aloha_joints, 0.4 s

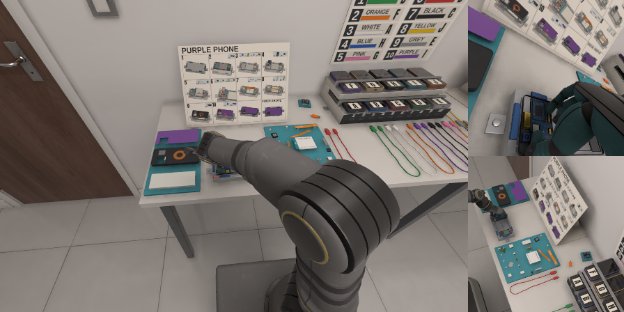R joints -56 7 -27 118 -40 41 91, 453 146 27, 2 9 -100, 86 -51 -3, 19, tips 14 17 92, 14 61 93, 4 36 62. Torso joints 385. Base. Head -5 48. Camera 17 152 555, 67 -6 -74, -9 -100 0
[-0.978, 0.121, -0.467, 2.057, -0.703, 0.710, 1.580, 0.24, 0.014, 0.017, 0.092, 0.014, 0.061, 0.093, 0.004, 0.036, 0.062, 0.385, 0.000, 0.000, 0.000, -0.086, 0.838]

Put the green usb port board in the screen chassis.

[-0.909, -0.033, -0.512, 2.174, -0.672, 0.551, 1.297, 0.28, 0.013, 0.015, 0.091, 0.014, 0.064, 0.092, 0.005, 0.036, 0.062, 0.385, 0.000, 0.000, 0.000, -0.088, 0.837]
